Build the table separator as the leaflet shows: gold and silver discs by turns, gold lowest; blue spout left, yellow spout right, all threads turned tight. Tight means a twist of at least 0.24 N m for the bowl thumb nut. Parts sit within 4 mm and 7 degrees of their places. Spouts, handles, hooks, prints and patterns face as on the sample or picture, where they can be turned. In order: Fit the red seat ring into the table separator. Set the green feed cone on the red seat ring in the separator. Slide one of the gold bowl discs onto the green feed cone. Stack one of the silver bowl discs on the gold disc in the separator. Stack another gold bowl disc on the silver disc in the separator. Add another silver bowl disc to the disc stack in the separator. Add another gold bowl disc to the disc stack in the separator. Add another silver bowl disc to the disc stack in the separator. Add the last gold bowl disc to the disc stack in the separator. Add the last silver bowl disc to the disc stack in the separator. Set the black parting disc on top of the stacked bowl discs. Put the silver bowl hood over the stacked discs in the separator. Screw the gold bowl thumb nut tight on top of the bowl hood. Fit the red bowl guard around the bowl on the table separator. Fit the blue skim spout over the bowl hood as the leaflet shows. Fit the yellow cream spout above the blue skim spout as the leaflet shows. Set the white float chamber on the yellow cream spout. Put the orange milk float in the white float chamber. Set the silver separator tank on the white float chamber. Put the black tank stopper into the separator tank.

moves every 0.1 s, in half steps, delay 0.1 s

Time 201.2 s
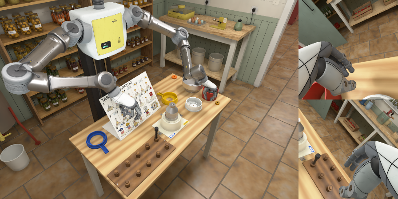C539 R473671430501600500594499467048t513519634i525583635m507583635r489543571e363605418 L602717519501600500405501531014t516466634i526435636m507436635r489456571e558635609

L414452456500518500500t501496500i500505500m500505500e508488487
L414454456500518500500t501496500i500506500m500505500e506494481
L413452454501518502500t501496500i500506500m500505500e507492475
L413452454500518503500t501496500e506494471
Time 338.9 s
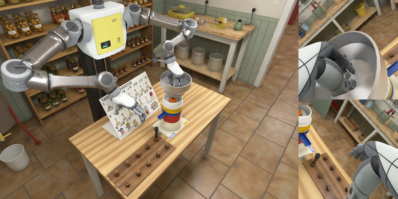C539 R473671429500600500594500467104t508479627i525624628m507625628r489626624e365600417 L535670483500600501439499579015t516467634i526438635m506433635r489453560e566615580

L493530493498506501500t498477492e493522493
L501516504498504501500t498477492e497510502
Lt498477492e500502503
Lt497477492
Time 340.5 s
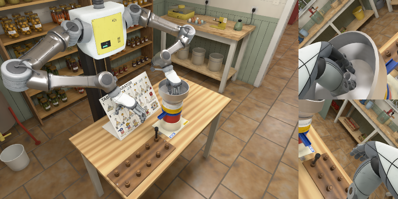C539 R474671430500600500594500467104t508479627i525624628m507625628r489626624e365600417 L534679481504600499441503581018t515468634i527437635m506432635r489453560e563622579

hold
Lt500500499i500499500m500499500
Lt500501500i500499500
Lt499504500i500495500m500495500
Lt499507500i499489499m500492499r500502505
Lt499505500i499490500m500494500
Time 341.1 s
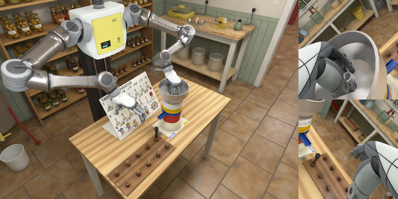C539 R474671430500600500594500467104t508479627i525624628m507625628r489626624e365600417 L534679481504600499441503581028t515473634i526431635m506427635r489454561e563622579

L499498506t500501500i499494500m500498500r500501506
Lr500501506
L501498504m500501500r500501505
Lr500501504
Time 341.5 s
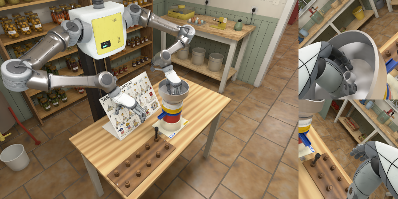C539 R473671430500600500594500467104t508479627i525624628m507625628r489626624e365600417 L534679482504600499441503581033t515474634i525425635m506425635r489456569e564622580

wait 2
Rt500500501i500498501m500499500r499498501
Rt500504503i500495504m500496502r498480503
Rt501510505i501491506m500492505r498436490
Rt501510505i500487507m500490506r501424461
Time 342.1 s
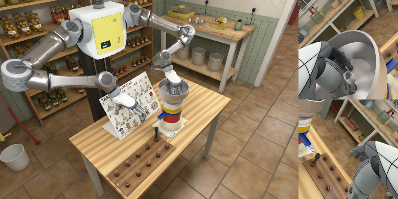C539 R473671430500600500594500467104t508480628i525622630m507622629r488612626e365600417 L534679482504600499441503581033t515474634i525425635m506425635r489456571e564622580

Rt501508504i500492504m500492505r502446450
Rr503480459
hold
Rr500499493
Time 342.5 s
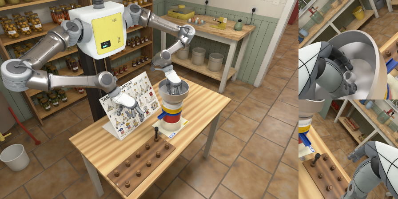C539 R473671430500600500594500467104t509490633i525612635m507613635r489544576e365600417 L534679482504600499441503581033t515474634i525425635m506425635r489456571e564622580

R501500504t500502501i500499500m500498500
R509508506t501506501i500496500m500494500 L500488503
R521518512t501509501i501493500m500491500 L500472503
R540538521500502500500t502510500i501494499m500490500 L502448506500502500500e513460501
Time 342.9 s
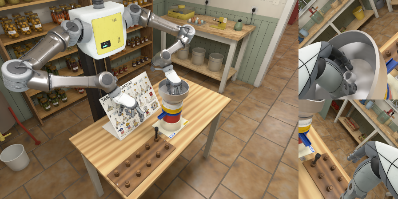C539 R475673430500600500594500467098t509493634i525605637m507609635r489543572e367603417 L534678482504600499441503581033t515474634i525425635m506425635r489456571e564621580

R555554529500504500500t501507500m500489500 L508426511501506502500
R566564534498506501500i500495499m500489500 L519414523501508502500
R571568537497506500500t501502499i500493500m500489500 L528416539501510502500
R573570539499506498500t501506500i500490500m500489500 L541432557501510502500
